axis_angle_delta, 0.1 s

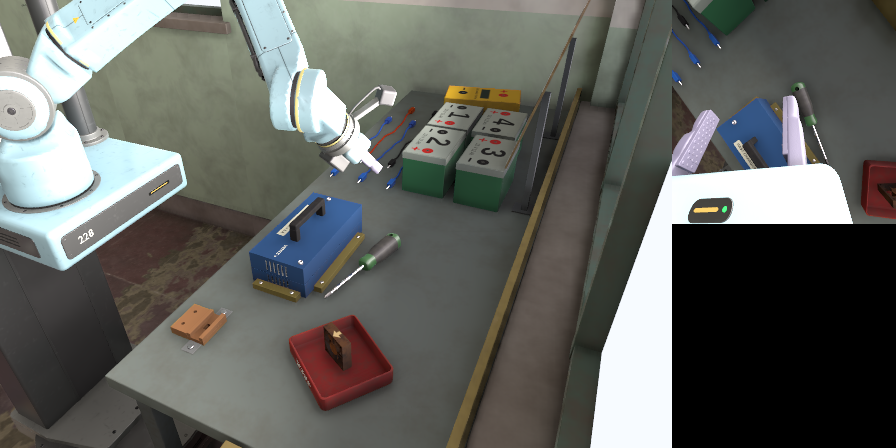R 613 203 182, 31 59 -74, 89 -47 0, 72. Camera 916 -495 582, -39 73 -56, 89 45 -4

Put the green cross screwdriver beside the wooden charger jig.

position: -0.9 0.0 0.9; rotation: 0.73 -0.42 -0.54 3.7
